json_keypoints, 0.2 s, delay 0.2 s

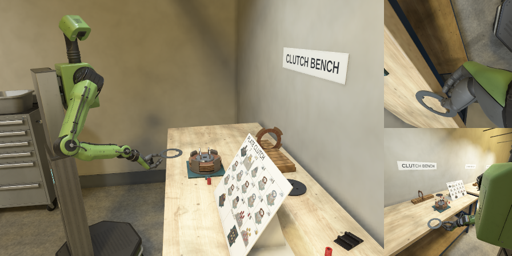R 350 -272 1, 100 8 5, 5 -2 -100, 13, tips 15 33 125, 23 60 126, 6 61 125, -10 40 66. Base. Camera -268 -1573 646, 52 79 -32, 83 -56 -5
{"arm": {"points": [231.0, -281.1, -4.5, 349.6, -271.1, 17.7, 351.3, -271.9, -14.8], "thumb": [15.3, 33.1, 124.6], "index": [23.4, 60.4, 125.6], "middle": [6.2, 60.8, 124.9], "ring": [-10.0, 40.1, 65.8]}, "base": [0.0, 0.0, 0.000]}

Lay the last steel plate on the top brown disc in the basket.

{"arm": {"points": [248.4, -274.9, -5.1, 367.2, -268.1, 17.4, 368.9, -269.0, -14.8], "thumb": [15.4, 33.3, 123.8], "index": [23.4, 60.2, 125.3], "middle": [6.2, 60.9, 124.9], "ring": [-10.0, 40.1, 65.9]}}
